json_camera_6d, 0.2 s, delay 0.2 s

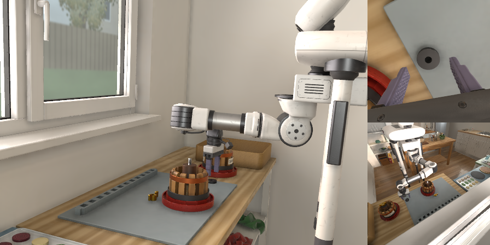R 129 217 1599, -5 99 14, -53 10 -84, 66. Base. Camera 494, 5 -99 -14
{"arm": {"position": [0.129, 0.217, 1.599], "rotation": [0.849, 0.115, -0.516, -0.526, 0.096, -0.845], "gripper": 0.066}, "base": [0.000, 0.000, 0.000]}

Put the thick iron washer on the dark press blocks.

{"arm": {"position": [0.127, 0.254, 1.604], "rotation": [0.849, 0.114, -0.516, -0.526, 0.097, -0.845], "gripper": 0.053}, "base": [0.000, 0.000, 0.000]}
